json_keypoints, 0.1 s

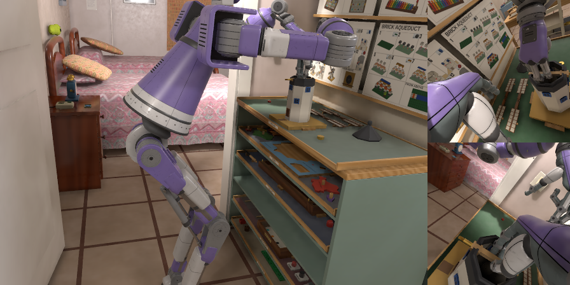R 484 59 1011, 1 0 -100, 3 100 0, 8, tips 15 34 124, 24 57 126, 5 58 125, -10 43 56. L 532 218 1085, 0 0 -100, -70 71 0, 96, tips 15 11 124, 24 -104 125, 6 -104 125, -10 -40 66. Base. Camera -307 -1200 1235, 30 89 -35, 95 -30 5
{"right": {"points": [483.1, 58.8, 1131.0, 483.6, 45.1, 1011.0, 484.4, 73.2, 1011.1], "thumb": [14.5, 34.5, 124.5], "index": [24.5, 57.4, 126.0], "middle": [5.4, 57.7, 125.5], "ring": [-9.9, 43.0, 56.0]}, "left": {"points": [531.5, 218.0, 1205.3, 491.2, 259.1, 1085.0, 572.4, 176.2, 1085.5], "thumb": [14.9, 10.7, 123.5], "index": [23.9, -104.0, 124.6], "middle": [6.3, -104.5, 125.2], "ring": [-9.8, -40.3, 65.6]}, "base": [0.0, 0.0, 0.000]}

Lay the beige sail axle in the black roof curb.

{"right": {"points": [483.0, 58.8, 1141.0, 483.5, 43.5, 1021.0, 484.4, 74.8, 1021.1], "thumb": [14.7, 33.3, 124.3], "index": [24.3, 58.7, 125.9], "middle": [5.4, 59.0, 125.6], "ring": [-9.9, 43.1, 56.1]}, "left": {"thumb": [14.9, 10.7, 123.6], "index": [23.9, -104.4, 124.7], "middle": [6.2, -104.2, 125.2], "ring": [-9.8, -40.4, 65.3]}, "base": [-0.1, 0.0, 0.000]}
